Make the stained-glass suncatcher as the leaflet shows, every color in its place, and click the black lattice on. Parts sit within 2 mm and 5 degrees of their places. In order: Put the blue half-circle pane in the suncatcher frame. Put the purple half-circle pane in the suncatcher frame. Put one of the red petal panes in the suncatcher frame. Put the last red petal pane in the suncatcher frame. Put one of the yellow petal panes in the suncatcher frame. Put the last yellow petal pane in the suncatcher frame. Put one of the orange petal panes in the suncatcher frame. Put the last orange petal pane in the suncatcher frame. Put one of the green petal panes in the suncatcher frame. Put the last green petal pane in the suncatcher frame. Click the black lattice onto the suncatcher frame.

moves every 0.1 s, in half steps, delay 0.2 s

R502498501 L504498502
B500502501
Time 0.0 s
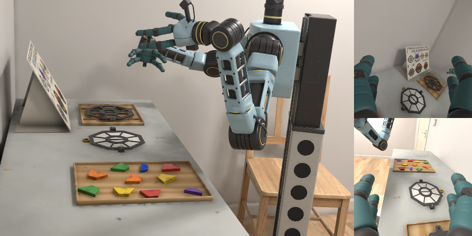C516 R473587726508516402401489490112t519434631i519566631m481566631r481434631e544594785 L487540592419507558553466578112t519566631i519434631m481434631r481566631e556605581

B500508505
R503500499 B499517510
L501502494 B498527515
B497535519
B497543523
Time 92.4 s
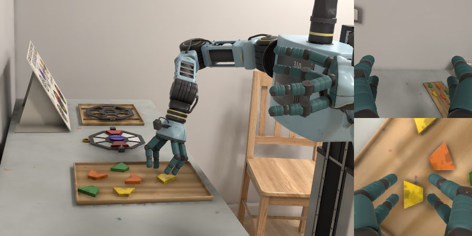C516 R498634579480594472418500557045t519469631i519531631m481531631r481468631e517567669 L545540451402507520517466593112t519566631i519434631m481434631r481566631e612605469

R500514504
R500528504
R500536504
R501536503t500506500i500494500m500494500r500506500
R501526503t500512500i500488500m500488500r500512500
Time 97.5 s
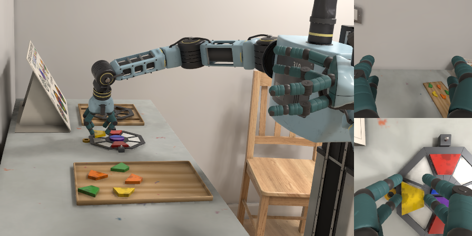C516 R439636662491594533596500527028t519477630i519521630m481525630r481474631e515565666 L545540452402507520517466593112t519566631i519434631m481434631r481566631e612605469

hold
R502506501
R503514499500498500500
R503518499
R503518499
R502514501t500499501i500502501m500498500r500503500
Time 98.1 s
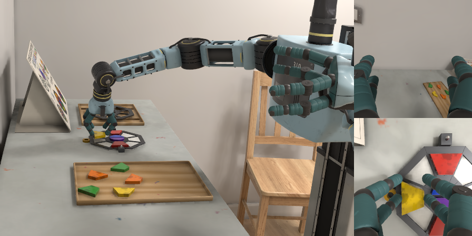C516 R439637662491594533596500527028t519477630i519521630m481525630r481474631e515566666 L545540452402507520517466593112t519566631i519434631m481434631r481566631e612605469

R502510501t500496501i500505501m500501500r500499500
R502506501t500495501i500507501m500503501r500498500
R502502501m500503500r500497500
Rm500503500
Rt500499500
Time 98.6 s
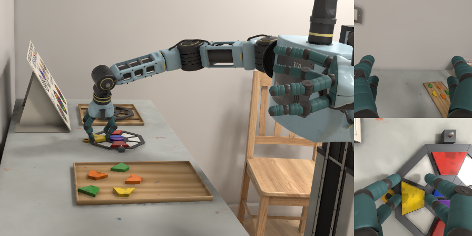C516 R439640662491594533596500527038t519472631i519527631m481527631r481473631e515567665 L545540452402507520517466593112t519566631i519434631m481434631r481566631e612605469

Rt500499500r500498500
Rm500502501
R502496501r500497501
R502482501
R503468495500496500500t500498500i500503500m500504500r500497500
R508458475496482498500m500503500r500499500
R515458447496468496500t500498500m500501500
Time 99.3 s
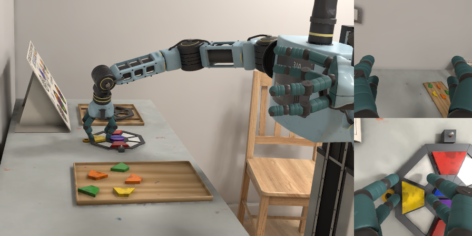C516 R439638662491594533596500527041t519471631i519528631m481530631r481470631e515566666 L545540451402507520517466593112t519566631i519434631m481434631r481566631e612605469

R524464416494456495500
R531470390494452495500
R535478372493450496500
R539482365493450496500
R541486360493452496500
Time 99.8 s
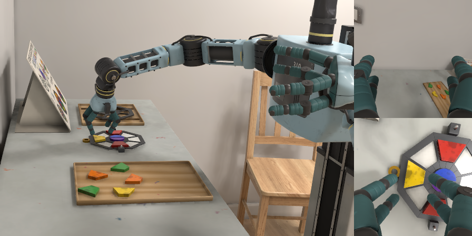C516 R443631648486595527587499549045t519469631i519531631m481531631r481469631e517563669 L545540452402507520517466593112t519566631i519434631m481434631r481566631e612605469

R542490358495452497500
R543492356495454497500
R542494358496454498500
R544496359496454500500e471498445
R544498359497454501500
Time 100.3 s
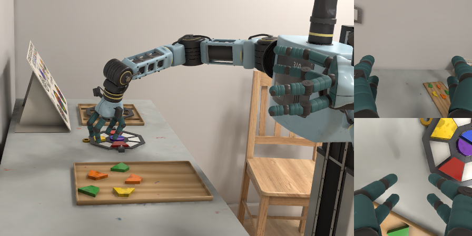C516 R450629619480596518566500575045t519469631i519531631m481531631r481469631e513563663 L545540451402507520517466593112t519566631i519434631m481434631r481566631e612605469

R543498361498456504500
R543500361498456504500
R543502361498454504500
R544504359498454504500
R545508361500452504500
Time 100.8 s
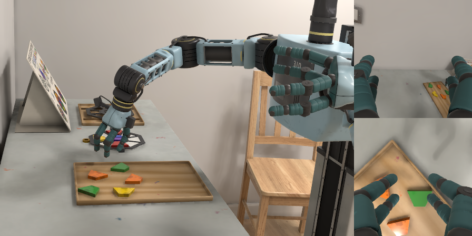C516 R458629591474596510540501592045t519469631i519531631m481531631r481469631e508564650 L545540451402507520517466593112t519566631i519434631m481434631r481566631e612605469

R545510366501452507500
R541514378501452507500
R535516395500456509500
R527520420501460507500
R520520447501468507500
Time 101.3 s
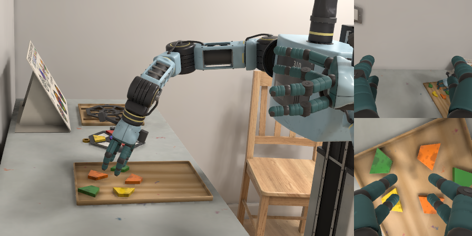C516 R467631563468595502508501600045t519469631i519531631m481531631r481469631e506566633 L545540451402507520517466593112t519566631i519434631m481434631r481566631e612605469

R512514472
hold
hold
hold
R501500503
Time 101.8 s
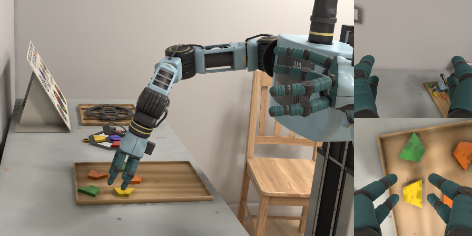C516 R470634554465594497490500600045t519469631i519531631m481531631r481469631e506567629 L545540451402507520517466593112t519566631i519434631m481434631r481566631e612605469

hold
hold
hold
R500500504
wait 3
R504512502500498500500
R504524502
R504534502
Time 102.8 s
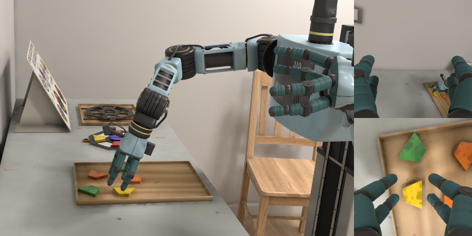C516 R469634554465594497490500600045t519469631i519531631m481531631r481469631e506567629 L545540451402507520517466592112t519566631i519434631m481434631r481566631e612605469

R502534501t500506500i500494500m500494500r500506500
R502526501t500512500i500488500m500488500r500512500
R502516501t500512500i500488500m500487500r500512500
R501508503t500501499i500498499m500497499r500503499
Rt500499499i500499499m500495498r500505498
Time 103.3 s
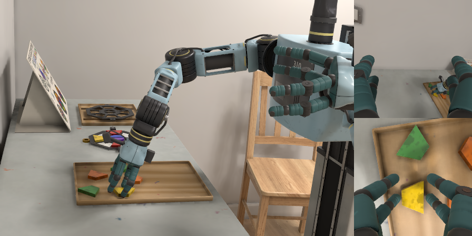C516 R470640554465594497490500599031t519477631i519524631m481526632r481474632e506570628 L545540451402507520517466592112t519566631i519434631m481434631r481566631e612605469

Ri500501499
hold
Rr500505499
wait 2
R501488503
R502472505500502500500
R499460524498514499500
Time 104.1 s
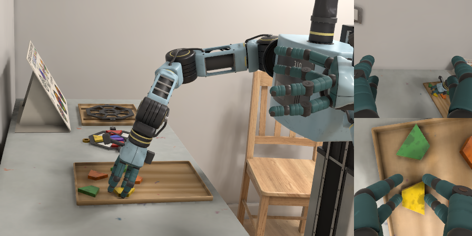C516 R470640554465594497490500599027t519478630i519522630m481526631r481474631e506570628 L545540451402507520517466592112t519566631i519434631m481434631r481566631e612605469

R498456548497526496500
R498464580496538494500m500495499
R495470607497544492500
R495478625497546492500
R497484635497546492500
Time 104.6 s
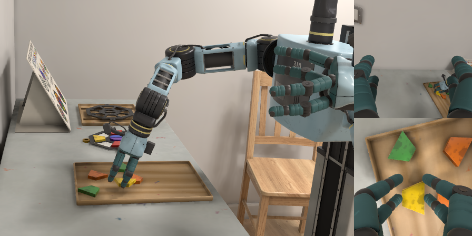C516 R469633562467594500503501600027t519478630i519522630m481526631r481474631e506567637 L545540451402507520517466592112t519566631i519434631m481434631r481566631e612605469

R497488640499546493500e521486596
R496490641501544494500e527482594
R496492641501544494500
R498494642503542495500
R498496642503542495500
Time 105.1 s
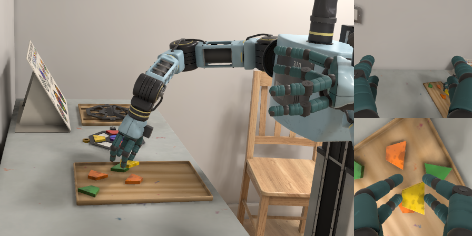C516 R468630588472596508534502594027t519478630i519522630m481526631r481474631e510564657 L545540451402507520517466592112t519566631i519434631m481434631r481566631e612605469

R500496643502542496500
R500498643504542497500
R501500641503542499500
R499502640504542500500
R500502639504542500500
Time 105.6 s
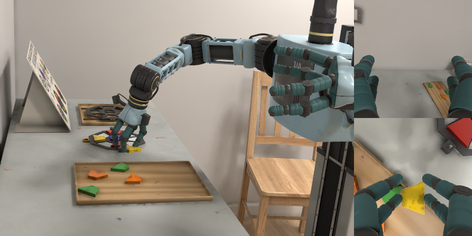C516 R468630617478596515559501580027t519478630i519522630m481526631r481474631e520562674 L545540451402507520517466592112t519566631i519434631m481434631r481566631e612605469

R500502639504544500500
R500504639504544500500
R502508640505546503500
R501512637507546504500
R502514624507544504500
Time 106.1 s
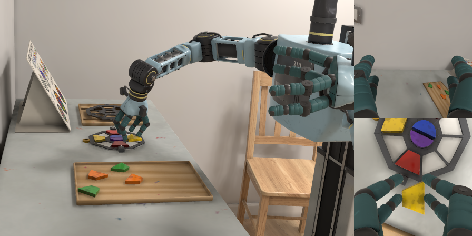C516 R467631644484596523580499560027t519478630i519522630m481526631r481474631e531561684 L545540452402507520517466593112t519566631i519434631m481434631r481566631e612605469

R503516606507542504500
R504520581507538504500
R503522555506532505500
R504516531504522504500
hold
